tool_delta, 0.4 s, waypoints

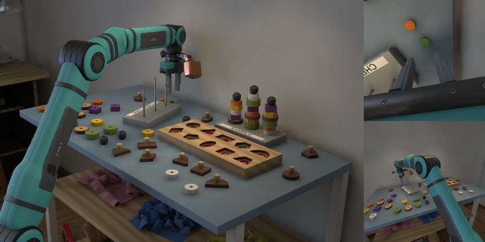R -29 625 2090, 0 100 -1, 73 0 68, 36. Camera 1512, 0 34 94, 100 -1 0

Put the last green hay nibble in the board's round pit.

R516505514500501500500
